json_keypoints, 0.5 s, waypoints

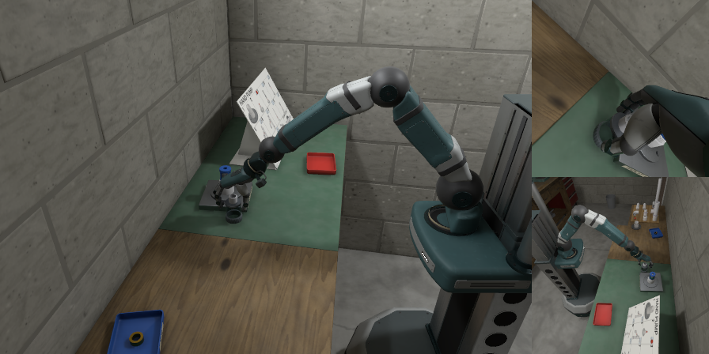R 678 -133 819, 4 -1 -100, 97 -23 4, 60, tips 16 10 124, 22 84 125, 4 85 126. Base. Camera 566 937 1572, 1 -85 -52, -100 -1 0
{"arm": {"points": [673.2, -131.7, 938.7, 639.1, -123.6, 817.2, 716.4, -142.1, 820.4], "thumb": [15.6, 9.7, 124.3], "index": [21.6, 83.5, 125.1], "middle": [4.1, 84.9, 125.7]}, "base": [0.0, 0.0, 0.000]}

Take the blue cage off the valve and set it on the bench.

{"arm": {"points": [674.5, -137.5, 1010.8, 640.2, -129.4, 889.3, 718.0, -148.0, 892.5], "thumb": [15.7, 8.8, 124.3], "index": [21.6, 84.4, 125.1], "middle": [4.3, 84.7, 125.6]}, "base": [0.0, 0.0, -0.001]}
